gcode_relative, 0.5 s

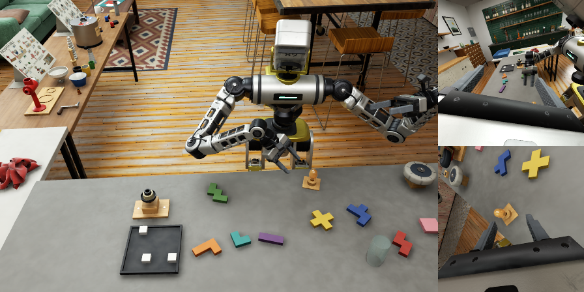R 332 12 140, 11 66 -75, 70 -58 -41, 62. L 333 295 405, 24 -97 -7, -88 -19 -43, 110. Base. Camera 1375 -178 1088, -77 -7 -64, -7 100 -3

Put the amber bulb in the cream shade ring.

T1 G91 G1 X-23.0 Y88.6 Z-12.5 A-3.4 B-25.4 C26.0 S62.2
